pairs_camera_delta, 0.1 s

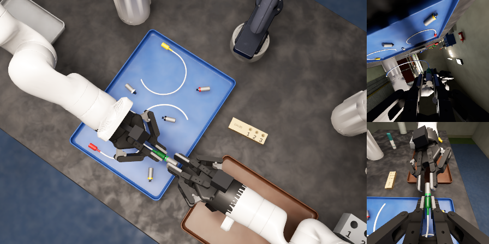R -63 64 812, 65 54 53, -54 82 -18, 11. L -7 98 814, -83 -48 28, -55 66 -51, 22. Camera 953, 2 -20 -98

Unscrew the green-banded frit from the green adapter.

R: position x=+1 y=-1 z=+0 rotation rx=+0.0 ry=+0.0 rz=-0.1 grip=-11 | L: position x=+0 y=+1 z=-1 rotation rx=-1.0 ry=-0.4 rz=+0.6
